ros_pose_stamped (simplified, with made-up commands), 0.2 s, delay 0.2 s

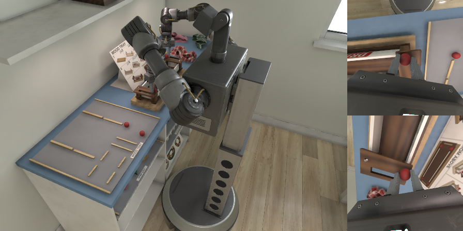R 550 -504 141, 0 0 -100, 80 59 0, 28. L 419 -95 139, 0 0 -100, 26 97 0, 27. Base. Camera -162 877 948, 31 -67 -67, -90 -44 3
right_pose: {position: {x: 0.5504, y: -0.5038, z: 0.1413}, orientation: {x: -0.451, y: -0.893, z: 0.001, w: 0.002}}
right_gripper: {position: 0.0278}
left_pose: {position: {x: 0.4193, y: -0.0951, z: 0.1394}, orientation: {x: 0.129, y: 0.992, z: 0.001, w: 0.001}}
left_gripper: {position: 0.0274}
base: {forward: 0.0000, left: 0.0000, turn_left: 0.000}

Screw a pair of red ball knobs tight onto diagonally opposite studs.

right_pose: {position: {x: 0.5503, y: -0.5033, z: 0.1420}, orientation: {x: -0.451, y: -0.893, z: 0.003, w: -0.001}}
right_gripper: {position: 0.0428}
left_pose: {position: {x: 0.4197, y: -0.0956, z: 0.1404}, orientation: {x: 0.129, y: 0.992, z: -0.002, w: 0.002}}
left_gripper: {position: 0.0424}
